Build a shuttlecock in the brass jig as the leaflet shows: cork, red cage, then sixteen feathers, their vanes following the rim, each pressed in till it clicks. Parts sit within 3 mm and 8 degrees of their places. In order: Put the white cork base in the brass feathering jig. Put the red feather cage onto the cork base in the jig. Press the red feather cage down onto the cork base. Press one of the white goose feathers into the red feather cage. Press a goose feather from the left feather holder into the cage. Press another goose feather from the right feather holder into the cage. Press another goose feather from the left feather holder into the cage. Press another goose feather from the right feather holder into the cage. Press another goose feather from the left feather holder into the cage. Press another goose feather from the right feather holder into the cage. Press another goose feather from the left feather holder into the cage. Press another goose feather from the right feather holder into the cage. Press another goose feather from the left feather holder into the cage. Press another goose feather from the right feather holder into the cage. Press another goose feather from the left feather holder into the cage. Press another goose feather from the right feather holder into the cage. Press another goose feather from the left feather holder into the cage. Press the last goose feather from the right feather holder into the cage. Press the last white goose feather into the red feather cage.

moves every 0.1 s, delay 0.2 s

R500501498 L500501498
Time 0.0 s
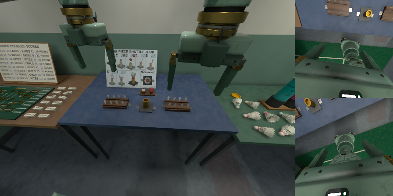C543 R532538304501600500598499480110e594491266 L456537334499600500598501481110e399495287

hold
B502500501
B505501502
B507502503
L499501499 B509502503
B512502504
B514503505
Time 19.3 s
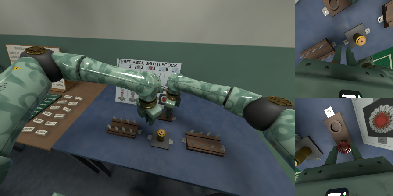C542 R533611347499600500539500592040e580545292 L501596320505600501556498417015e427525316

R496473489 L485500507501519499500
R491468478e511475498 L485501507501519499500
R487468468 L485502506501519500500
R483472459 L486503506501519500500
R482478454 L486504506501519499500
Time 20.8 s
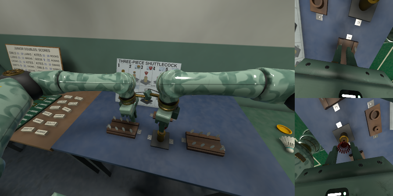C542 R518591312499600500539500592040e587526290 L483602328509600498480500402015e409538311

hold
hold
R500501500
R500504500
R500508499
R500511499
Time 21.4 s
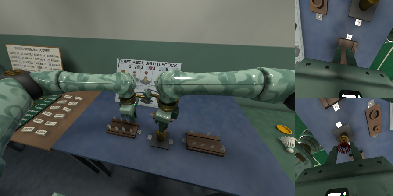C542 R518591312500600500539500592040e586527290 L483602328509600498480500402015e409538311

R500511499
R500510500
R500509499
R500509500
R500508500
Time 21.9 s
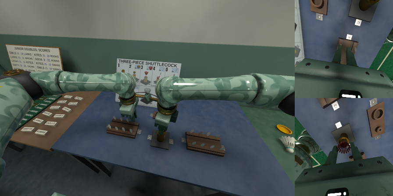C542 R518597312500600500539500592040e586531291 L483602328509600498480500402015e409538311

R500507499
R500507499
R500508499
R501508500
hold
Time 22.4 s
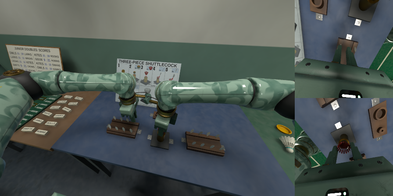C542 R518600312500600500539500592040e586532291 L483602328509600498480500402015e409538312

hold
hold
R501504501
R501502501
R501501501
R501500501500500500514
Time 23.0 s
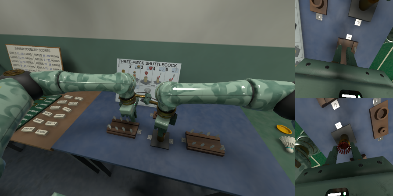C542 R518600312499600500539501592040e586533291 L484602328509600498480500402015e409538312

hold
hold
hold
R500498499
R500497499
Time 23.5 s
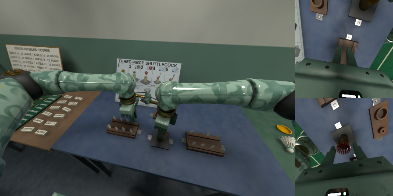C542 R518600312499600499539501592054e586533291 L483602328509600498480500402015e409537311

R500495499
R500491499
R499488499
R499490499
R499493499
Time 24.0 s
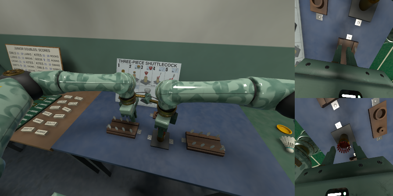C542 R518597312499600500539501592054e586530290 L483602328509600498480500402015e409538311

R500496499
hold
hold
R500500499500500500473
hold
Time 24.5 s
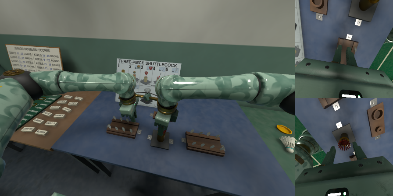C542 R518595311499600500539501592054e586529290 L483602328509600498480500402015e409538311

hold
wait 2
R500500500
R500502500
R500504500
R500506500
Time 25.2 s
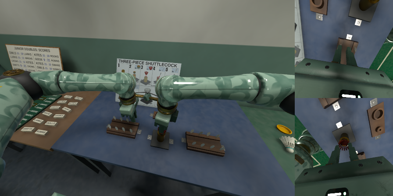C542 R518595312499600500539501592027e586529290 L483602328509600498480500402015e409538311

R501506500
R501506500
R501508500
R501510500
R501510500
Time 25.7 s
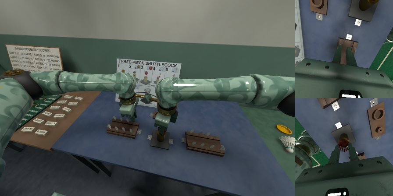C542 R518597312499600500539500592027e586530291 L483602328509600498480500402015e409538312

R501511500
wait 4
L500500502
hold
hold
hold
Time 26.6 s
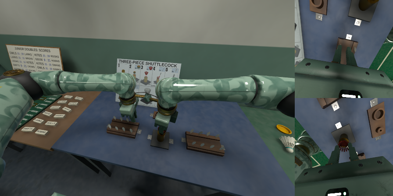C542 R518597312499600500539500592027e586531291 L483602329509600498480500402015e409538312

R501507500
R501504500
R501503500
hold
R501501500
R501498500
R503492500501499500500
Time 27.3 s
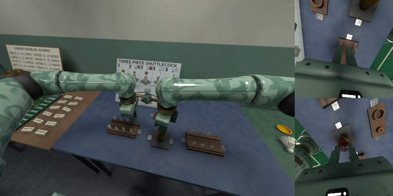C542 R518597312499600499539501592027e586530291 L483602329509600498480500402015e409538312

R506486500501499500489
R515483500500497501500
R527485501500495502500
R540492502501494503500
R548501503501493503500
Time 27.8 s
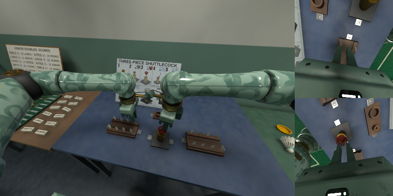C542 R525590313498600500535500594016e593527287 L483602329509600498480500402015e409538311

R550510503501493503500
R548517503501493503500
R541521501501494502500
R532521500501495501500
R520516499500497501500
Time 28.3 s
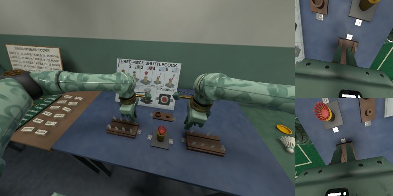C542 R549596314492600502523500597016e614536274 L483602328509600498480500402015e409538311

R510510499
R504505499
hold
hold
hold
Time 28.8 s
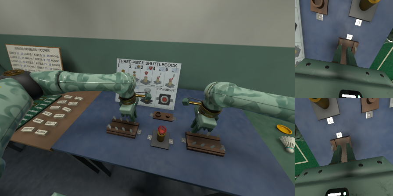C542 R555601314491600501520501598016e618540270 L483602329509600498480500402015e409538311

hold
R501500501501499500500
R503502502501499501500
R506505503501500502500
R508507504501501503500
R508508505
R506508504501500501500
